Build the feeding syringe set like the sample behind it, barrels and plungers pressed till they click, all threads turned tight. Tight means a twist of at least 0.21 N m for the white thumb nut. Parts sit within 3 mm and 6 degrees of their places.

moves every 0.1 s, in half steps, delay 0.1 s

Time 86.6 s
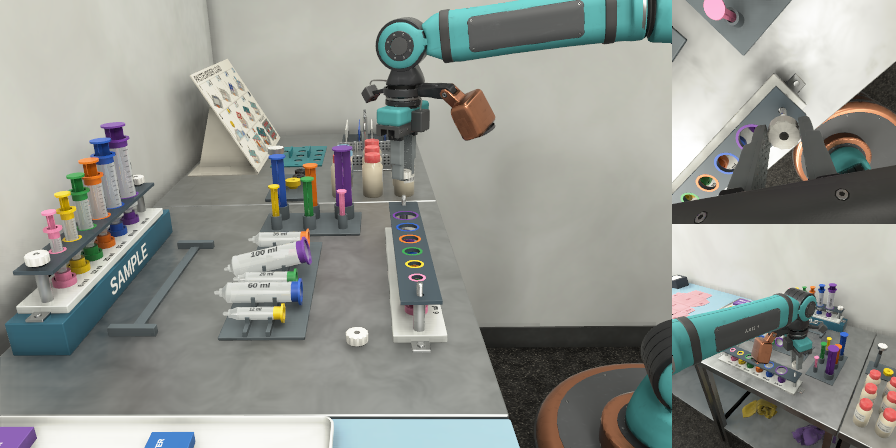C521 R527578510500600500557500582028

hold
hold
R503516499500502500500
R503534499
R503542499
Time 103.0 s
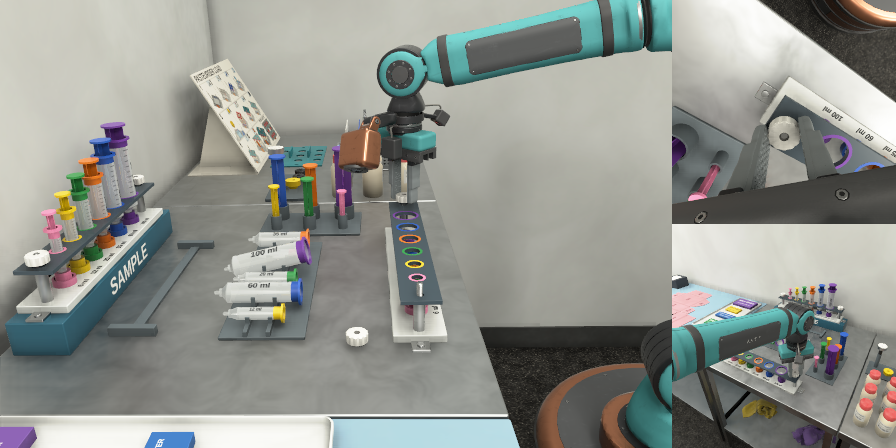C521 R528589509500600500560500420029

R499496497499632502500
R499496497499624502500
R500496500499586502500
R500496500499542502500
hold
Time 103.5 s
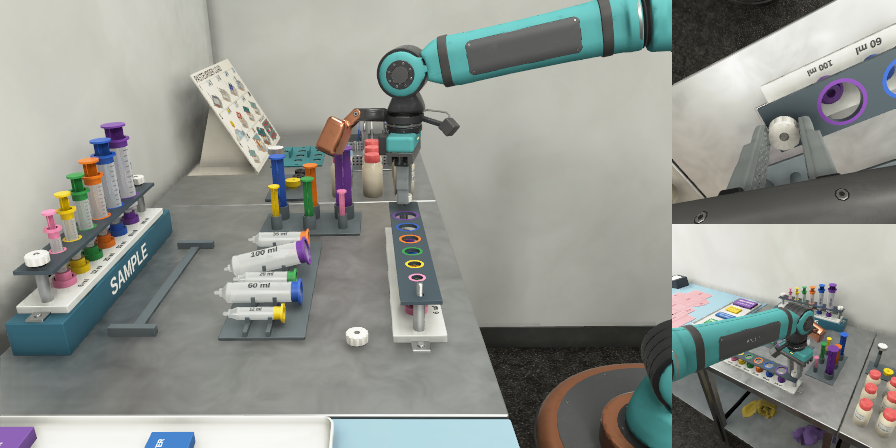C521 R528589509500600500469500405029

hold
hold
R500496500499500502510
R500498500499500502509
hold
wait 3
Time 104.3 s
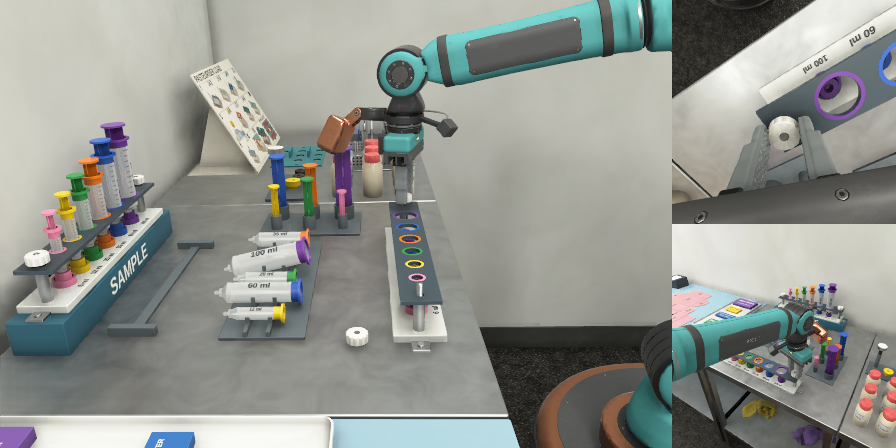C521 R528589509500600500464500407029

hold
hold
R503496499502474501500
R501496498502430501500
R501498498502390501500
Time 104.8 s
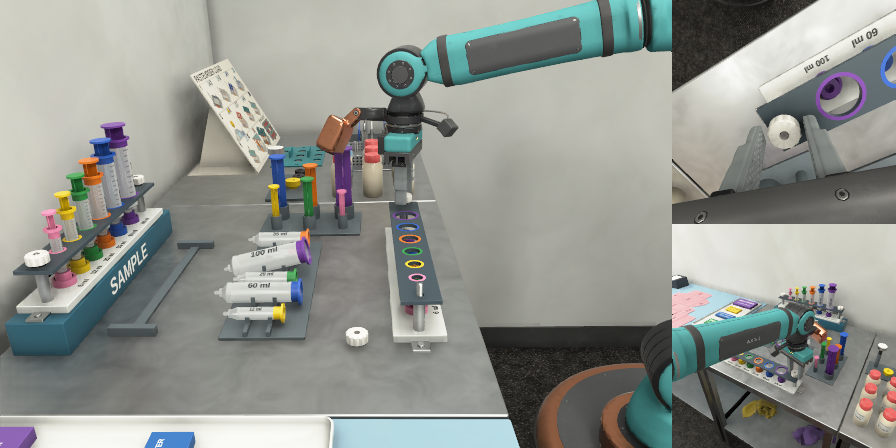C521 R527589509500600500472500404038

R501498498500372500500
R503498499500368500500
R503498499500368500500
R503498499500368500500
R503498499500368500500
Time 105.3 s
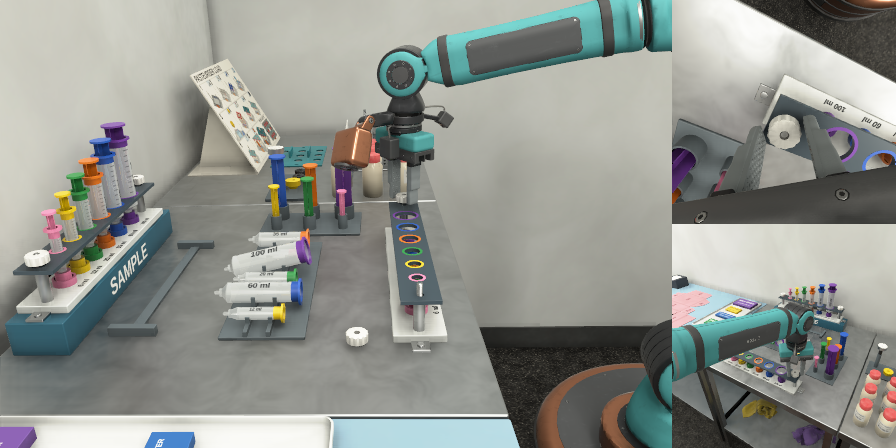C521 R527589509499600500565501424038

R503496499501368498500
R503496499501366498500
R503498499501366498500
R501498498500368500500
R501498498500368500500
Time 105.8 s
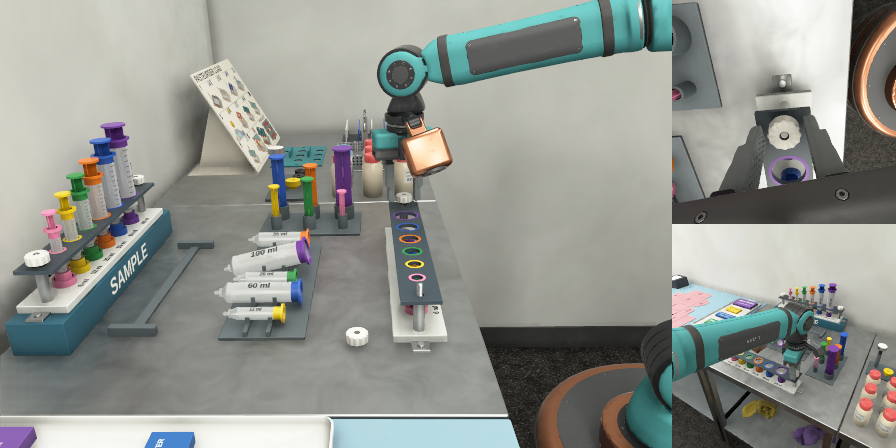C521 R528589509500600500598500519038

R503498499500368500500
R503498499501392498500
R503498499501436498500
hold
hold
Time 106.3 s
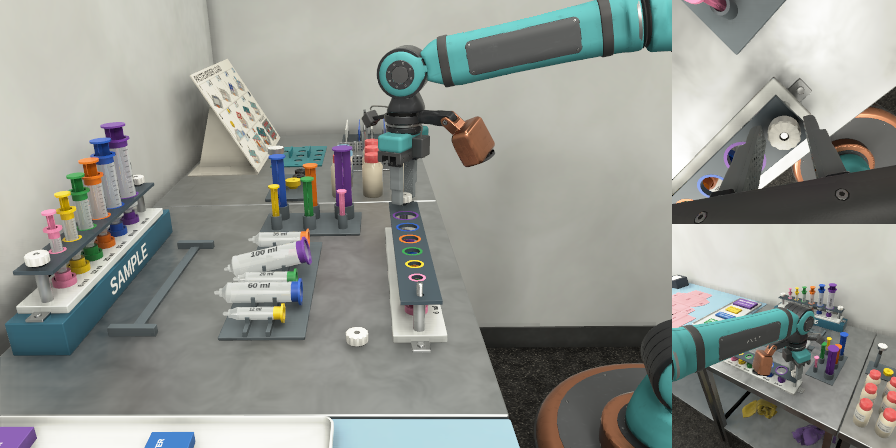C521 R527589509500600500555500583038

hold
R503496499500502500485
hold
hold
hold
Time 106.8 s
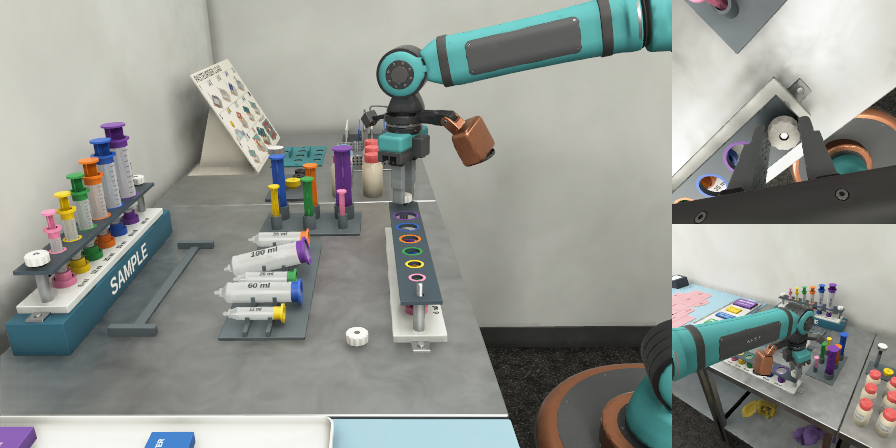C521 R528589509500600500555500583028

R501498498500508500500
R501498498500546500493
R501498498500590500504
R501498498500620500500
R501498498499630502500
R501498498499634502500
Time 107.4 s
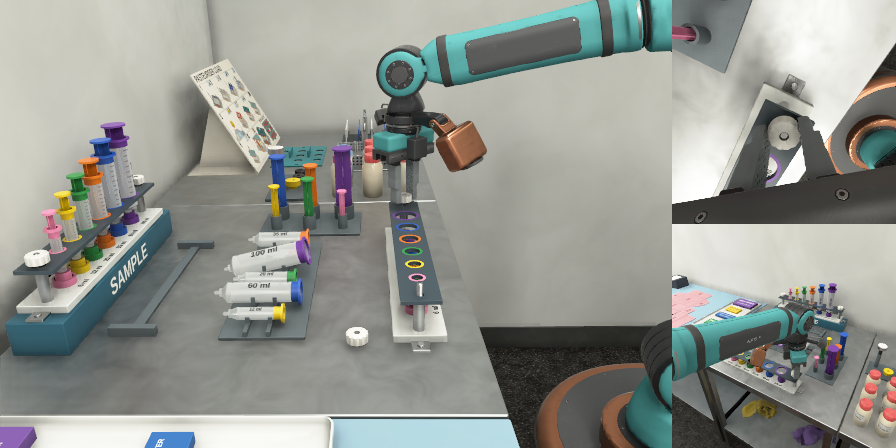C521 R528589509500600500580500560028

R501498498499634502500
R501498498499634502500
R501498498500632500500
R501498498500632500500
R501498498500632500500
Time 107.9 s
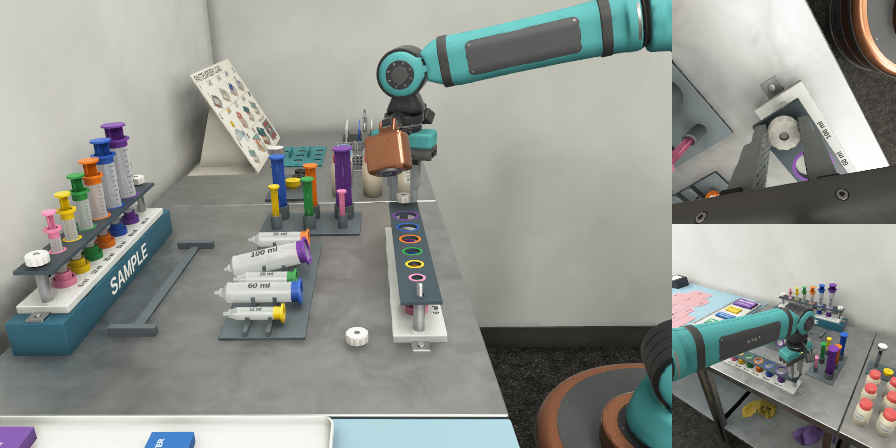C521 R528589509500600500587500451028

R501496498499632502500
R501496498499634502500
R501496498500634500500
R501496498500626500500
R501496498500586500500
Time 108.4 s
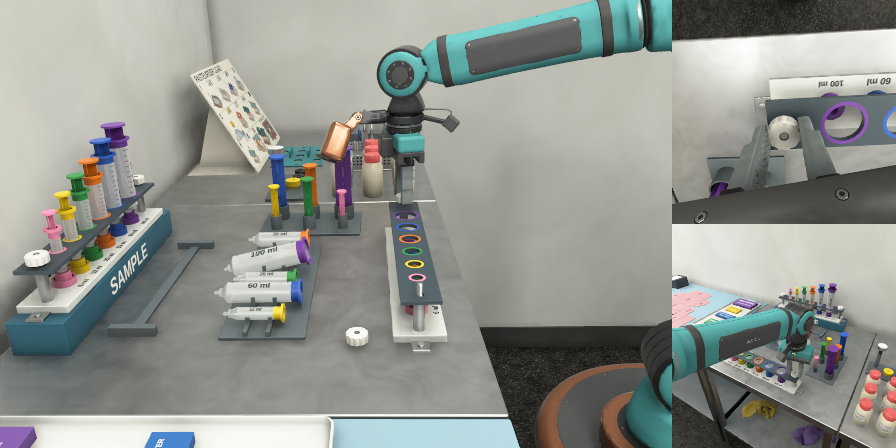C521 R528589509500600500502500400028

R501496498502542501500
hold
hold
hold
R500496500502498501510
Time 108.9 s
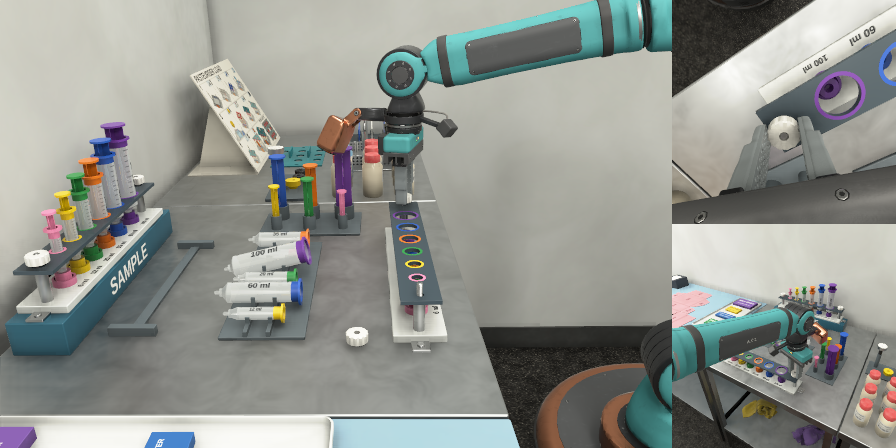C521 R528589509500600500464500407028

hold
R501498498500492500500
R503500499500454500500
R503498499500410500500
R503498499500378500500
